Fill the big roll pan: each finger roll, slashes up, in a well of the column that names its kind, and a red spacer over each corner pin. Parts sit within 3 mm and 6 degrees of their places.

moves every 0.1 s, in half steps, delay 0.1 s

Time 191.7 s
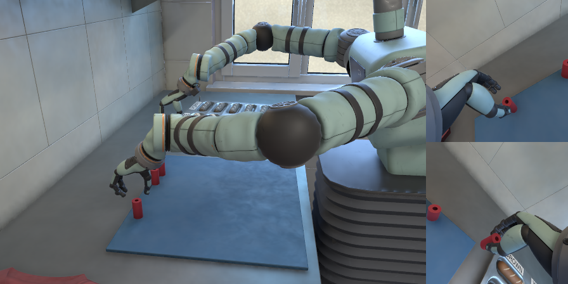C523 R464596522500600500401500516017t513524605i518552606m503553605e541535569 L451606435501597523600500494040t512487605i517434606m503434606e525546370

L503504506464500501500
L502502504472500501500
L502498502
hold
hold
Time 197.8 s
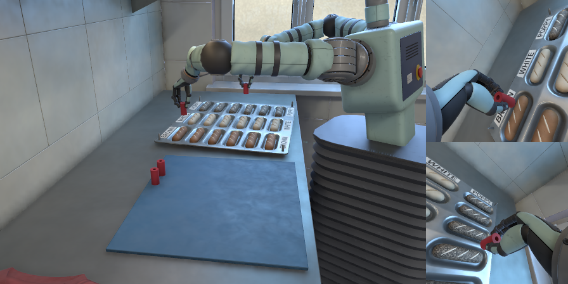C523 R536596644500600500419500558017t513524605i518552606m503553605e626534648 L468596573501600500581499441017t512478604i518448606m504449606e502538486

R598498503500476500500 L468496459500476502500
R598498503498476498500 L466496459500474500500
R598498501498476498500 L466498459500474500500
R597498499498474498500 L464498458498476500500
R596498501500474498500 L466496459500476500500
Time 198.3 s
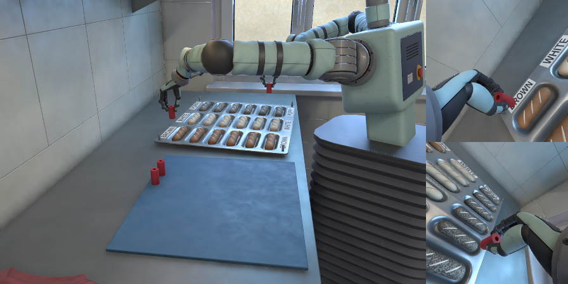C523 R562596644499600500408499539017t513524605i518552606m503553605e654531653 L458596561500600501593500462017t512478604i518448606m504449606e502537481

R590498500500478500500 L467496461500476502500
R580500499498480500500 L473500465500480502500
R560516502498484498500 L480516474500486500500
R540534502500490498500 L486530483500490500500
R520536500 L493534491
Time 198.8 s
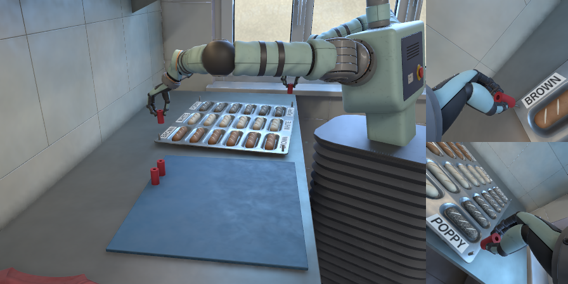C523 R584597644499600500402500519017t513524605i518552606m503553605e676527649 L450597552500600501598500481017t512478604i518448606m504449606e503538479

R506528499 L498526498
R502516498 L502514500
Lt502496500m500501499
R502498498
L502496498
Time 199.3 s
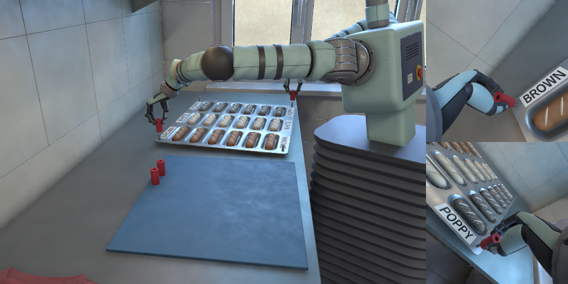C523 R586604645500600500402500518017t513524605i518552606m503553605e676530649 L449604551500600500598500483017t512478605i518449606m504449606e502541480

hold
hold
hold
R501498494 L500500496
R499500492 L498502496
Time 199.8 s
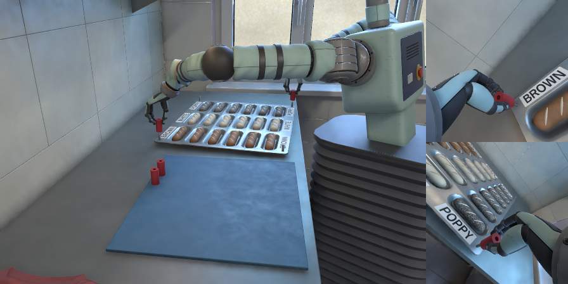C523 R586604645500600500402500518017t513524605i518552606m503553605e676530649 L449604551500600500598500483017t513479605i518449606m504450605e502541480

R499502494 L498502496e499496508
R500504498 L500504498e499498510
R502506498 L502504498
R502508498 L504506498
R502508498 L502510498
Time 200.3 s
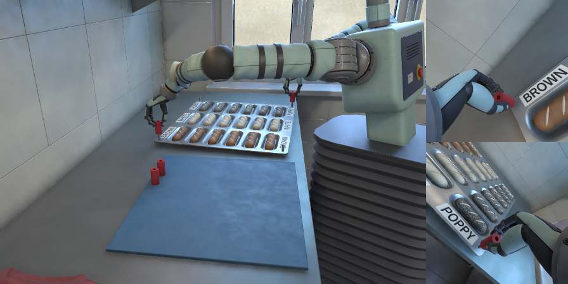C523 R586606644500600500402500518017t513524605i518552606m503553605e675531649 L448606551500600500598500483017t513479605i518449606m504450605e503541480

R502508498 L502510500
R500504498 L502504500
hold
R502498498
hold
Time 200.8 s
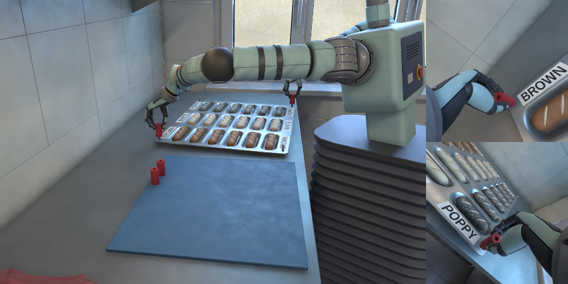C523 R586608644500600500402500518017t513524605i518552606m503553605e675532650 L449608551500600500598500483017t513479605i518449606m504450605e502542481

R502498500 L502498498
R502504500 L502504498t500496499
R502510498t500504499 L502510498i500503499
R500512498e487502505 L502510498
R500512498i500497499e490506503 L502510498
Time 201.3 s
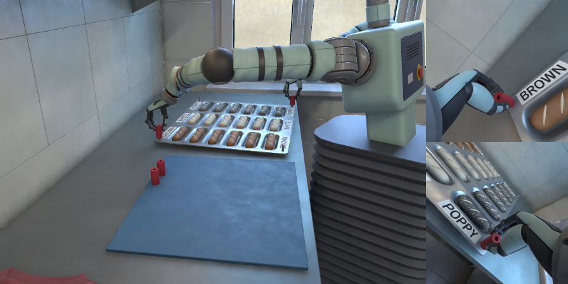C523 R586610644500600500402500518017t513524605i518552606m503553605e675533650 L449610551500600500598500483017t512479605i518449606m504450605e502543481

R500508498e494506503 L500506498
R502502498t500503500i500498500 L500500498t501497500i500502500
R502502498t500501500i500499500m500499500 L502504498t500499500i500501500
R500498498t500499500i500501500m500501500 Lt500501500i500499500m500499500
Rt500499500i500502500m500502500 Lt500501500m500498500
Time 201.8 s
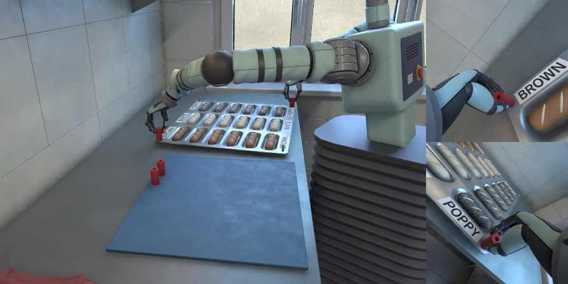C523 R586612644500600500402500518018t512523605i518552606m503554605e673533650 L449612551500600500598500483018t512479605i518448606m504449605e502544481

R502494498t500498500i500503500m500503500 L502494498t500502500i500498500m500497500
R502484498t501497500i500503500m500503500 L502484498t500503500i500497500m500497500
R502472498t500494500i500508500m500506500 L502472498t500505500i500493500m500493500
R502462498t500493500i500510500m500508500 L502462498t500508499i500489499m500489500
R500456498 L504458500t501504499i500492499
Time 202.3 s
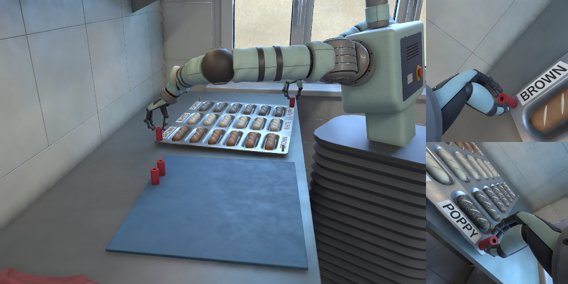C523 R586609644500600500402500518028t513518605i518559606m503559605e674532650 L449608551500600500598500483028t512483605i518442606m504443605e502543481

R492460497500502500500 L512462505500502500500
R486470499500506500500i499501499 L521470508500506500500
R484482499500508500500 L523482510500508500500t500499500
R488492499 L519492508500506500500
R494498497500502502500 L512496505
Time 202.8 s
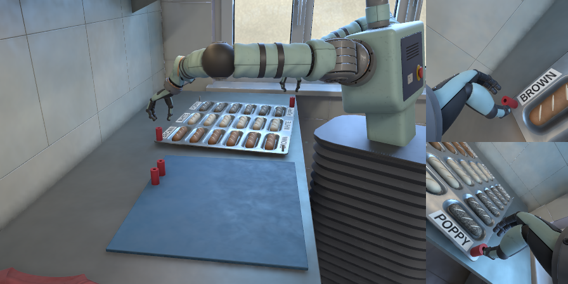C523 R583601644500600500402500522038t512514605i518564605m503564605e674529649 L452601553500600500598500478038t513486604i518436605m504436605e503539479

hold
hold
hold
L502498498 B500502503
B498509513
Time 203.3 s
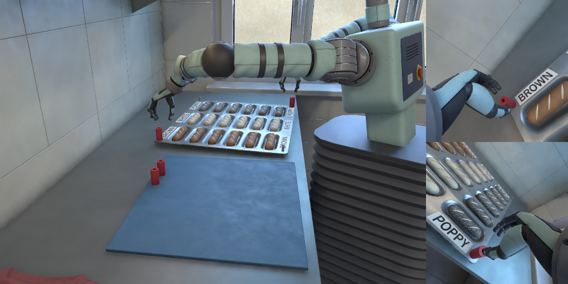C523 R582601643499600500402499522038t512514605i517564605m503564605e673529650 L453601553500600500598500478037t513486604i518436605m504436605e503539479

B496519528
B495529542
B493537553
B491543562
B490546568
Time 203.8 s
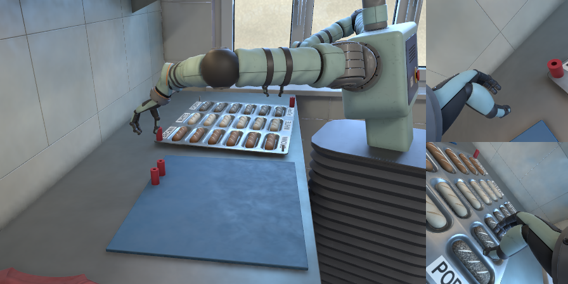C523 R558601622500600500400500508038t512514605i517564605m503564605e651529643 L443601514500600500600500492037t513486604i518436605m504436605e503539452

B490548572
B490548572
B490546568
B491542562
B493535552
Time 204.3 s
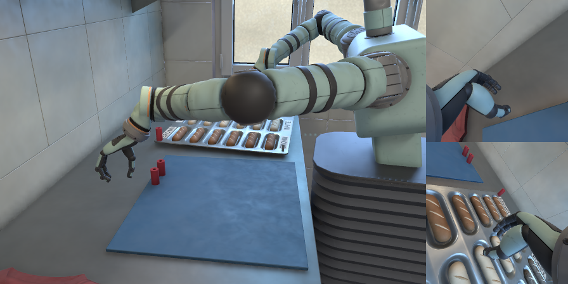C523 R522601574500600500402500481038t512514605i517564605m503564605e607529619 L440601439500600501598500519037t513486604i518436605m504436605e514539396

R504498504 B494527540
L503494508498500500500 B496518527
B499509513
hold
hold
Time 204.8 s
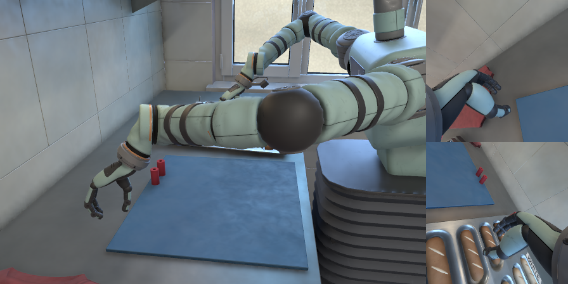C523 R512601551500600500405500470038t512514605i517564605m503564605e587529602 L445601408500600501595500530037t513486604i518436605m504436605e525539369

hold
R502494496500500500500
hold
hold
hold
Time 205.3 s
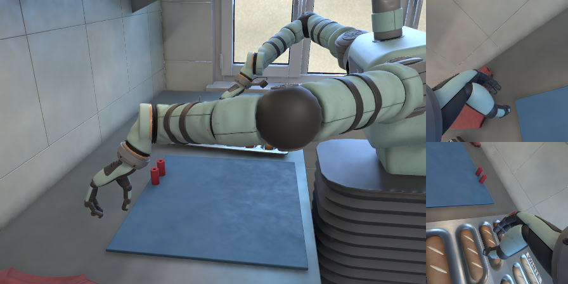C523 R512601552500600500404500470038t512514605i517564605m503564605e587529603 L445601409500600500596500530037t513486604i518436605m504436605e525539369

hold
R489498485500504500500
R475496468500508500500
R457496448500510500500
R442496432500514500500
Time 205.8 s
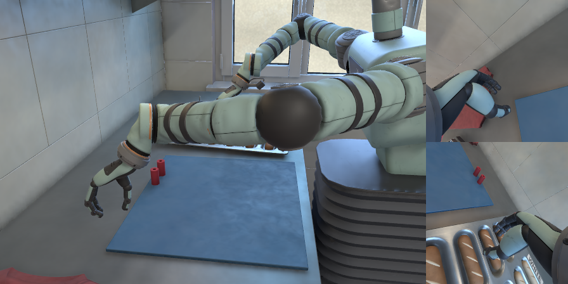C523 R507601547500600500403500474038t512514605i517564605m503564605e583530601 L445601409500600500596500530037t513486604i518436605m504436605e525539370

R437496426500516502500
R439496424500516502500
R439496426500516502500
R439496426500516502500e416514434
R439496426502516502500e420510426
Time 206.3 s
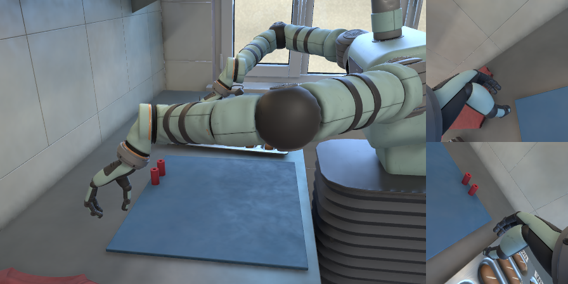C523 R490601527500600499401500489038t512514605i517564605m503564605e559537590 L445601409500600500596500530037t513486604i518436605m504436605e525539370

R439496426502516502500e427512421
R439496426500516502500e434512415
R438498428500516502500
R438496428500516502500
R440496430500516502500
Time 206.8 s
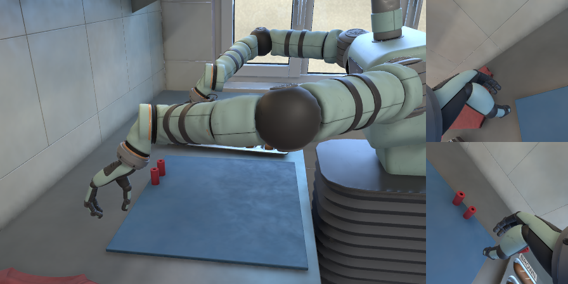C523 R472601507500600500400500504038t512514605i517564605m503564605e540539568 L445601409500600500596500530037t513486604i518436605m504436605e525539369

R444496435500516502500
R449498441500514502500
R462510456500510502500
R476522474500506502500
R491524489
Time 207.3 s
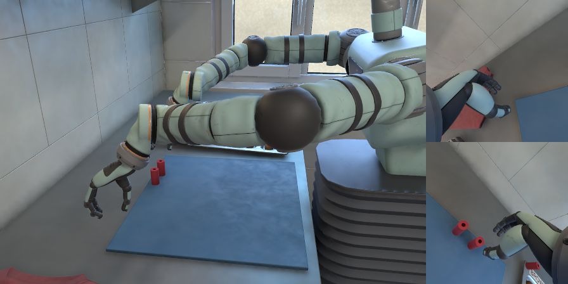C523 R459603491500600500401500517038t512514605i517564605m503564605e531543544 L445601409500600500596500530037t513486604i518436605m504436605e525539369

R498518500
R502510502
hold
hold
hold
hold
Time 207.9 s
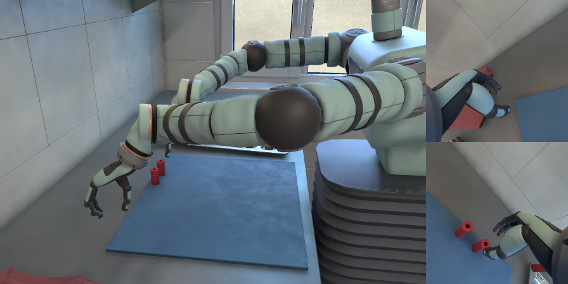C523 R457607490500600500401500517038t512514605i517564605m503564605e531547540 L445601409500600500596500530037t513486604i518436605m504436605e525539369

hold
R504496504
hold
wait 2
R506510501
R506522497
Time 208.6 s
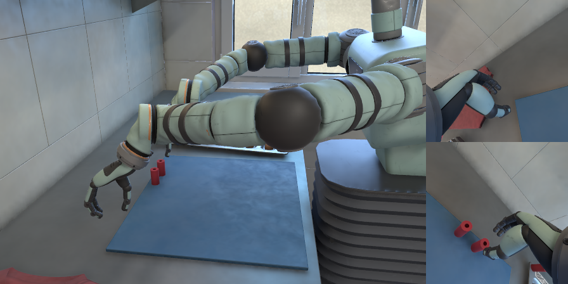C523 R457607490500600500401500517038t512514605i517564605m503564605e531546541 L445601409500600500596500530037t513486604i518436605m504436605e525539369

R506526499
R504524500
R504518502
R504510502t500505499i500498500m500497500
R502504500t500507499i500496500m500495500
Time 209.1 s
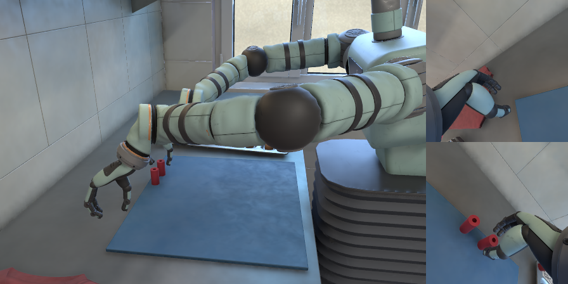C523 R458614490500600500401500517038t512514605i517564605m503564605e531551539 L445601409500600500596500530037t513486604i518436605m504436605e525539369

R502500500m500495500
Rt500504500i500496500m500495500
Rt500503500i500496500m500495500
Rt500503500i500496500m500495500
Rt500503500i500496500m500495500
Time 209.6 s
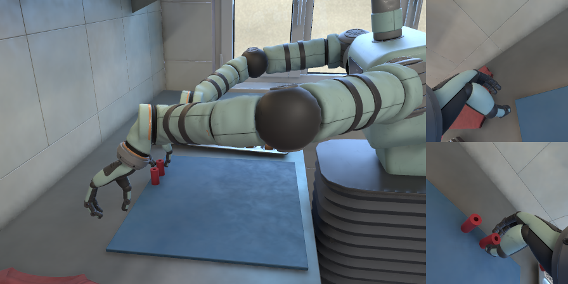C523 R458615490500600500401500517024t513521604i517559605m503557605e531551539 L445601409500600500596500530037t513486604i518436605m504436605e525539369

Rt500504500i500496500m500495500
Ri500496500m500495500
Rt500500499i500501500m500499500
Rt500503499i500500499m500499499
R504492502m500500499
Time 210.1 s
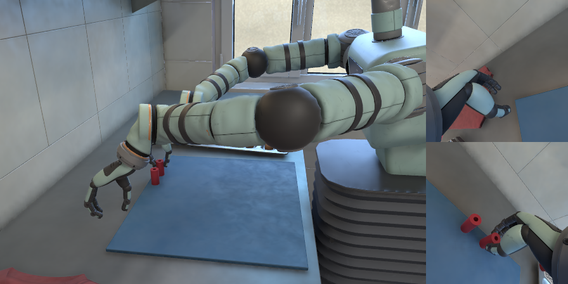C523 R458615490500600500401500517018t513523605i517555605m503552606e531551539 L445601409500600500596500530037t513486604i518436605m504436605e525539369

R504482502t500504500i500498500m500498499e498488496
R504464500
R504448500
R504438500
R502432502500502500500
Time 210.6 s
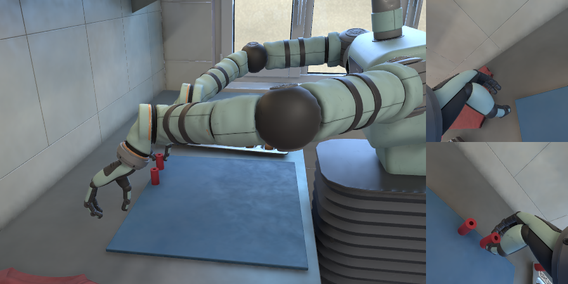C523 R458609489500600500401500517018t513523605i517555605m503552605e531547540 L445601409500600500596500530037t513486604i518436605m504436605e525539369

R502440502
R502456502
R504474500
hold
hold
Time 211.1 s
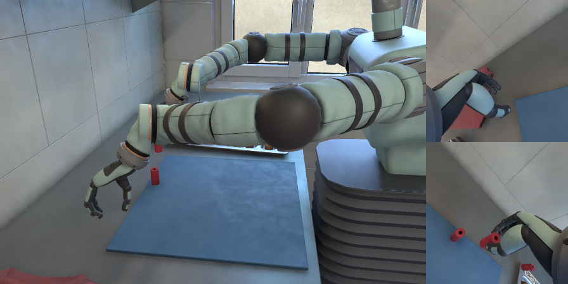C523 R458596490500600500402500518018t513523605i517555605m503552605e531540542 L445601409500600500596500530037t513486604i518436605m504436605e525539370

hold
R509496507 L506496519500504500500
R517496514 L510496541500508500500
R524498520 L512496567500512500500
R530498527 L514496586500516500500
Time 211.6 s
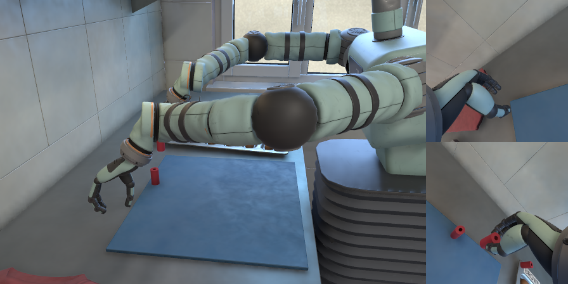C523 R460596491499600500402499518018t513523605i517555605m503552605e531540544 L446601415500600500597500526037t513486604i518436605m504436605e524539371

R533496529e509490537 L517496594500518500500
R534496527e509486533 L517494594500520500500
R534496525e511492533 L518496592500520500500
R534496525 L518496592500518502500
R534498527 L517496594500518502500
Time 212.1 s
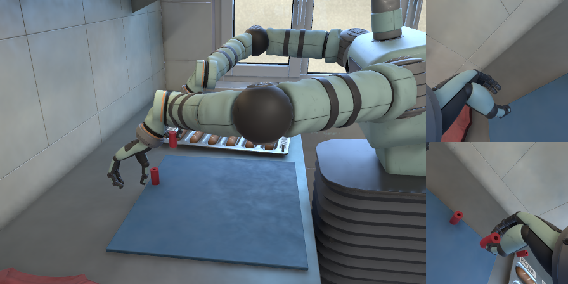C523 R469596498499600500402499518018t513523605i517555605m503552605e534537554 L450601440500600500600500508037t513486604i518436605m504436605e518541381

R534496527 L515496594502520500500
R534496527 L516498592502520500500e481506558
R534498525 L518496590500518500500
R532498523 L516496584500516500500
R528498521 L513498576500516500500
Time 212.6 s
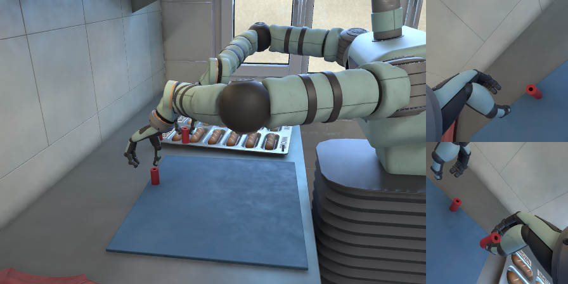C523 R477596505499600500402499518018t513523605i517555605m503552605e538535564 L454601465500600500600500491037t513486604i518436605m504436605e512543396

R521496516 L511508557502512500500
R513496509 L509520535502508500500
R508496505 L506522517
L504516504
L502508498
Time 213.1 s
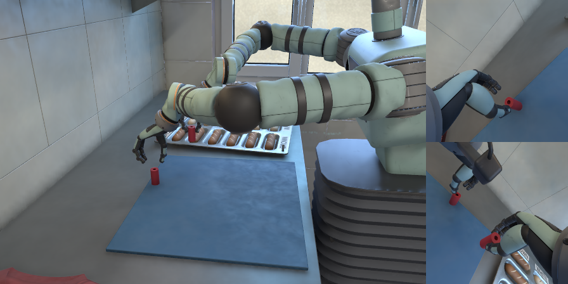C523 R481596509500600500402500518018t513523605i517555605m503552605e541534568 L455606477501600500598499483037t513486604i518436605m504436605e510547405

hold
L502498498
hold
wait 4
R502498496
hold
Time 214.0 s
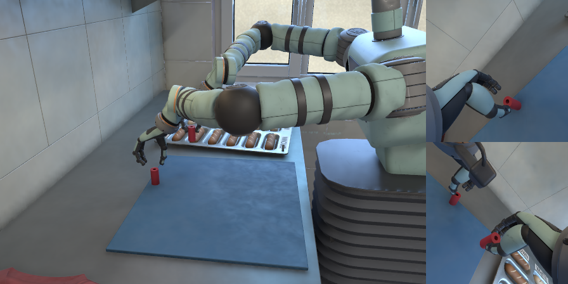C523 R481596509500600500402500518018t513523605i517555605m503552605e541534568 L455607477500600500598500483037t513486604i518436605m504436605e511548405

hold
hold
R502496500 L502508500
L502522500
L502528500
L502526500
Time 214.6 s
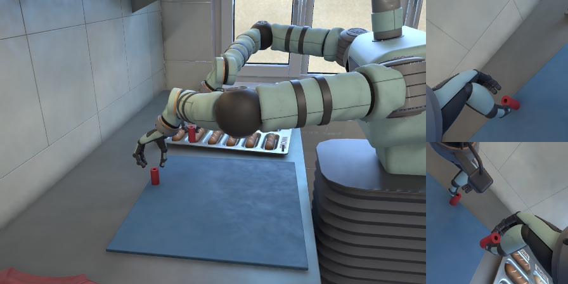C523 R481596508500600500402500518018t513523605i517555605m503552605e541534568 L455609477501600500598499483037t513486604i518436605m504436605e511549406

L502518500
L502508498t500497500i500502500m500503500
L502504498t500495500i500504500m500505500
Li500504500m500505500
Lt500496500i500504500m500505500
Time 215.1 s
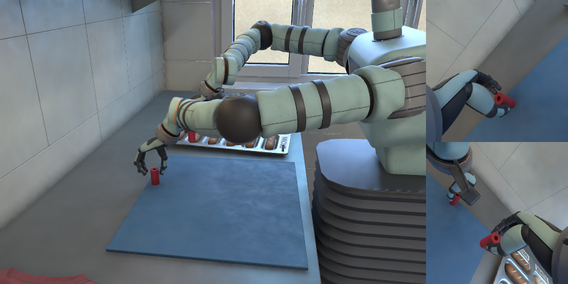C523 R481596508500600500402500518018t513523605i517555605m503552605e541534568 L455615477500600500598500483033t513483604i518438605m504438605e511552407

Lt500496500i500504500m500505500
Li500504500m500505500
Lt500496500i500504500m500505500
Lt500496500i500504500m500505500
Lt500496500i500504500m500505500
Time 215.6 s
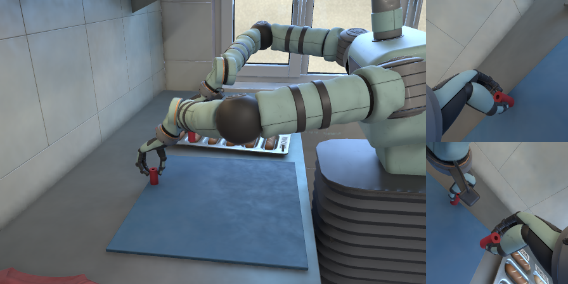C523 R481596508500600500402500518018t513523605i517555605m503552605e541534568 L455615477500600500598500483021t513478604i518444605m504446605e511553407

Lt500501500i500504500m500500499
Lt500498499i499500500m500501499
L502492500t500496499m500502499
L504482500
L504464500i500501500m500502500
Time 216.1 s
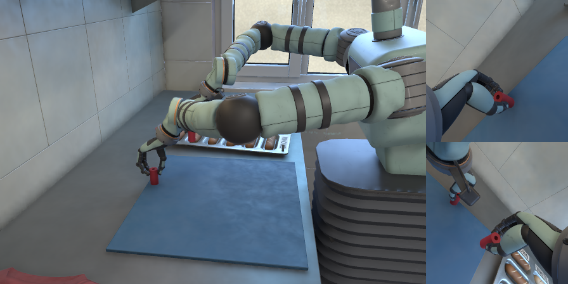C523 R481596508500600500402500518018t513523605i517555605m503552605e541534568 L455614477500600500598500483018t513477604i517446605m504448605e511552407

L502448500
L502438500e496464500
L502434498
L502442498
L502456500
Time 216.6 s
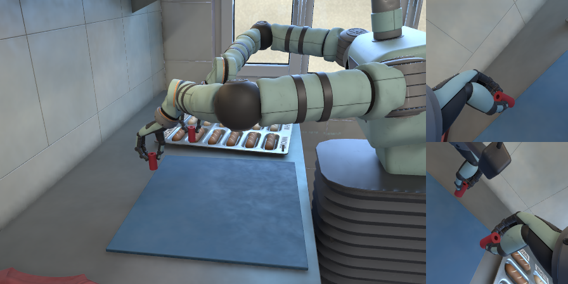C523 R481596508500600500402500518018t513523605i517555605m503552605e540534568 L455601477500600500598500483018t513477604i517446606m503448606e510544405

L502474500
hold
hold
hold
B500498501
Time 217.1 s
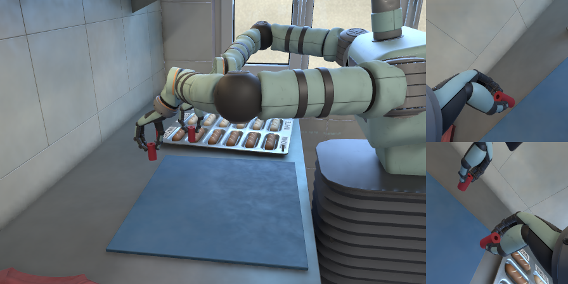C523 R481596508500600500402500518018t513523605i517555605m503552605e540534568 L455596477500600500598500483018t513477604i517446606m503448606e510541405

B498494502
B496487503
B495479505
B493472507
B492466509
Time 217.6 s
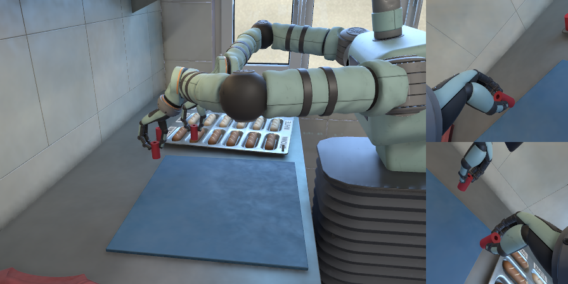C523 R483596512500600500401500517018t513523605i517555605m503552605e542534572 L458596481500600501599500484018t513477604i517446606m503448606e513541409

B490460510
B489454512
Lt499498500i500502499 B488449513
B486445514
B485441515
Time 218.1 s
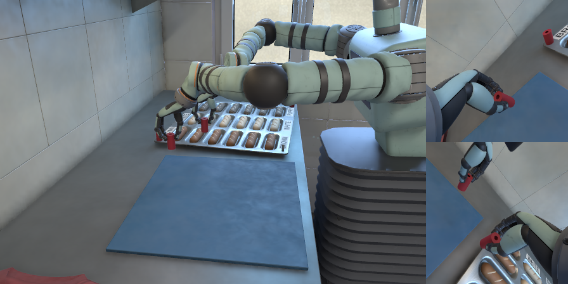C523 R491596530500600500401500512018t513523605i517555605m503552605e547534591 L467596497500600501599500488018t513477605i517446605m503448606e525541426

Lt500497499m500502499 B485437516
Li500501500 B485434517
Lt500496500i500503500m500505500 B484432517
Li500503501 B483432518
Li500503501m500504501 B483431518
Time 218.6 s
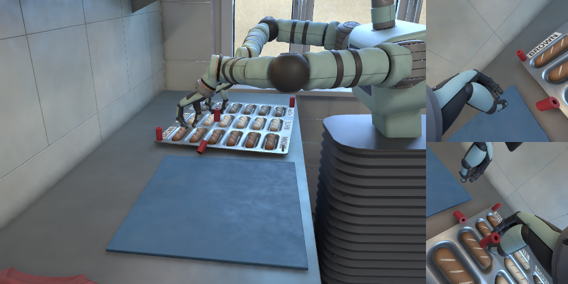C523 R502596556500600500400500506018t513523605i517555605m503552605e553534619 L480596522500600500600500495010t513473604i517449605m503452605e542541454

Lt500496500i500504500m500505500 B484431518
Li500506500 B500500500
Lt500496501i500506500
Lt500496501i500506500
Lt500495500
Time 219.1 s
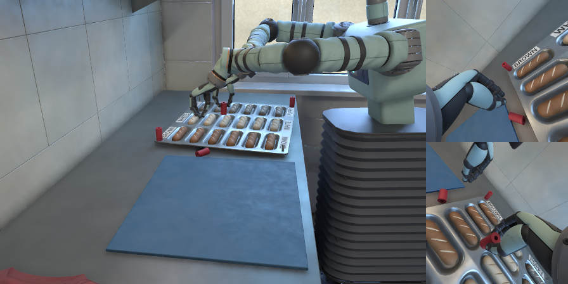C523 R507596568499600499400499504018t513523605i517555605m503552605e555534630 L486595533500600499600500497000t513468605i517455606m503458605e552541464

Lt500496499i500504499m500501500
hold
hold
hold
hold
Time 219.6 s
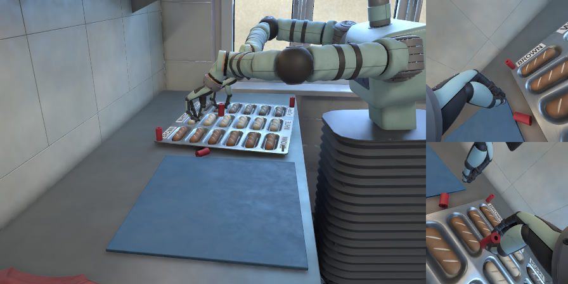C523 R505596568499600498400499504018t513523605i517555605m503552605e556534633 L484595533500600499600500496000t512466605i518458605m503459605e548541466

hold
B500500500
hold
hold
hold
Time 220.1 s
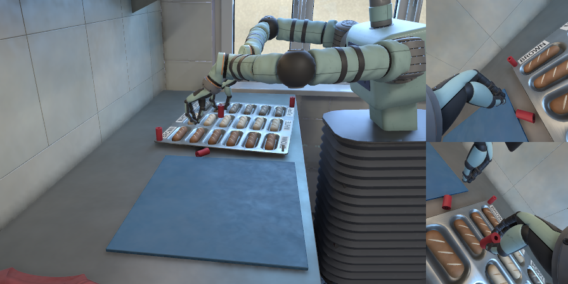C523 R504596565500600500400500504018t513523605i517555605m503552605e555534632 L483596530500600500600500497000t512466605i518458605m503459605e548541466

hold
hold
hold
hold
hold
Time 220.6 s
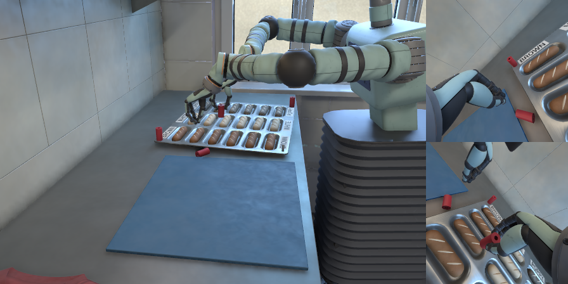C523 R505596564500600500400500504018t513523605i517555605m503552605e555534632 L484596529500600501600500497000t512466605i518458605m503459605e548541466

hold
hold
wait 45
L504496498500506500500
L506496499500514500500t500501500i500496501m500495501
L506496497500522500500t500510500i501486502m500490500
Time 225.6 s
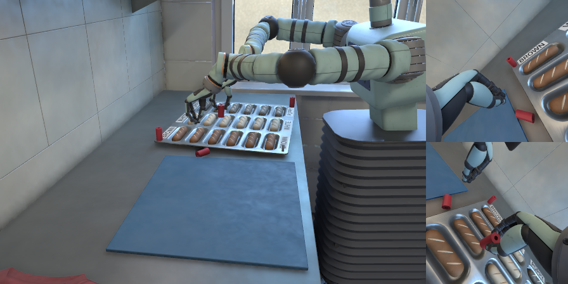C523 R505596565500600500400500504018t513523605i517555605m503552605e555534632 L484596530500600500600500495000t512466605i518458605m503459605e548541466

L507496495500528500500t500516500i501481501m500481500
L509496495500530502500i500483500
L508498497500530500500i500488499
L509498495500530500500i499495498
L509496495502532500500m500498500
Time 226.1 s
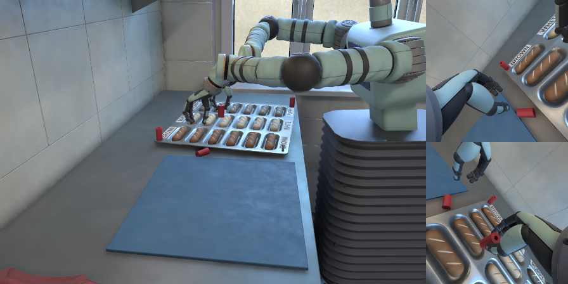C523 R505596565500600500400500504018t513523605i517555605m503552605e555534632 L485596528500600500595500470029t512481605i518439607m503440606e550543460

L509496495502532500500
L509498495500530500500
L508508497500530500500
L506522497500530500500
L507538495500528500500
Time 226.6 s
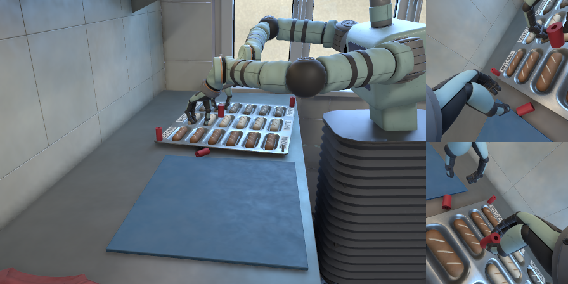C523 R505596565500600500400500504018t513523605i517555605m503552605e555534632 L487597527500600500582500443032t512483605i517438605m503438606e552546456

L509552495500526500500
L506552499500520500500
L504546500500512500500
L504532498
L504518500
